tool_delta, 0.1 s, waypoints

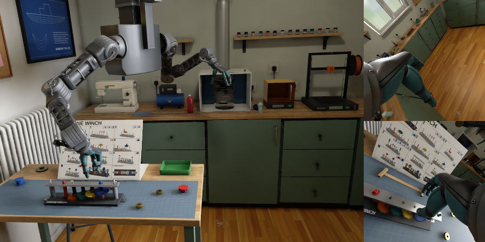R -402 527 1122, -1 100 -1, 25 2 97, 48, tips 15 15 124, 24 78 125, 6 79 125, -10 41 64. L 234 307 1905, 0 100 0, -81 0 59, 96, tips 15 12 123, 21 -106 124, 4 -106 125, -13 -107 122. Base. Camera 660, -1 28 96, 100 5 0

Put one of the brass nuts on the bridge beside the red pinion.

R429525497499500517501t500499500i500501500m500500500r500500502 L500500500 B500499500
